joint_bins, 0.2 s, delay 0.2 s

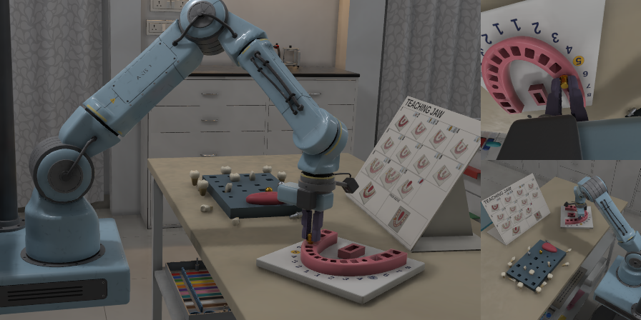R joints -6 41 -44 104 20 58 75, 520 -203 61, -1 -1 -100, -58 82 0, 11. Torso joints 522. Base. Camera 41 -1372 494, 26 94 -23, 96 -26 3

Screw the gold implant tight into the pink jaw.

117 139 106 130 144 142 189 28 128 128 128 128
